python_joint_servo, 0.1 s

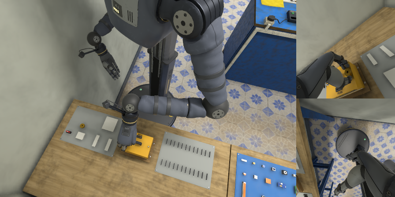R joints -45 9 0 122 39 -75 95, 174 -112 71, 9 92 -37, -8 -36 -93, 96, tips 15 -12 123, 21 106 124, 4 106 125, -13 107 122, -28 104 102. L joints 2 37 -44 119 -10 -86 81, 390 212 105, 0 -1 -100, -87 -49 0, 27, tips 16 -25 124, 24 -67 125, 6 -68 125, -10 -42 58, -22 -41 52. Torso joints 876. Base. Camera 424 392 847, -31 -30 -90, -68 73 -1
right.servo_j([-0.783, 0.164, -0.007, 2.128, 0.677, -1.302, 1.652])
right.gripper.move(0.096)
right.move_thumb(0.015, -0.012, 0.123)
right.move_index(0.021, 0.106, 0.124)
right.move_middle(0.004, 0.106, 0.125)
right.move_ring(-0.013, 0.107, 0.122)
right.move_little(-0.028, 0.104, 0.102)
left.servo_j([0.027, 0.647, -0.777, 2.084, -0.170, -1.501, 1.421])
left.gripper.move(0.027)
left.move_thumb(0.016, -0.025, 0.124)
left.move_index(0.024, -0.067, 0.125)
left.move_middle(0.006, -0.068, 0.125)
left.move_ring(-0.010, -0.042, 0.058)
left.move_little(-0.022, -0.041, 0.052)
torso.move(0.876)
base.move(0.000, 0.000, 0.000)

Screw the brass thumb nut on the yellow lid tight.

right.servo_j([-0.782, 0.164, -0.008, 2.130, 0.677, -1.304, 1.653])
left.servo_j([0.048, 0.397, -0.696, 1.966, -0.314, -1.851, 1.673])
left.gripper.move(0.028)
left.move_thumb(0.015, -0.025, 0.124)
left.move_index(0.023, -0.068, 0.125)
left.move_middle(0.006, -0.069, 0.125)
left.move_ring(-0.010, -0.041, 0.063)
left.move_little(-0.021, -0.040, 0.057)
